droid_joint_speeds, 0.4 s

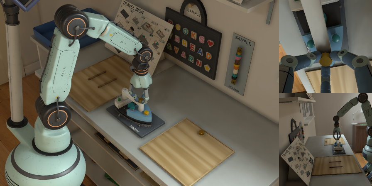R joints 14 4 119 3 48 28, 360 -87 137, 0 0 -100, 73 -69 0, 20, tips 0 -17 146, 16 9 146, -15 9 146. Torso joints 245. Base. Camera -560 -1107 1261, 52 58 -62, 75 -66 0

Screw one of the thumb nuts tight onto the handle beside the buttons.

[-0.01, 0.00, 0.00, -0.01, -0.01, 2.06, 0.96, 0.000, 0.000, 0.000, 0.000, 0.000, 0.000, 0.000, 0.000, 0.000, 0.000, 0.000, 0.000, 0.000]
